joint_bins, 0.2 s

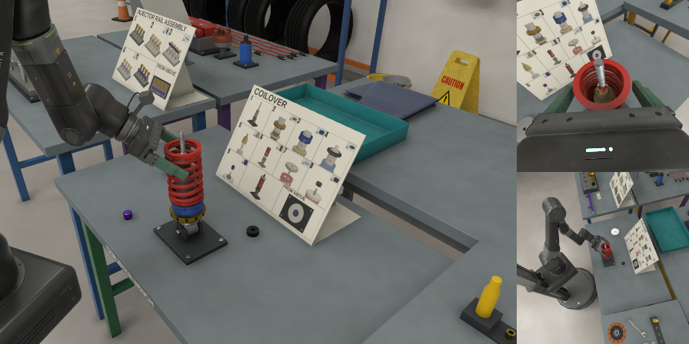R joints 8 39 126 -112 46 -18, 474 -184 228, 35 -72 -60, -90 -43 0, 108. Torso joints 482. Base. Camera -267 -629 724, 80 29 -52, 35 -94 2

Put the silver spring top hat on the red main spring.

121 126 131 134 130 128 251 128 128 128 128
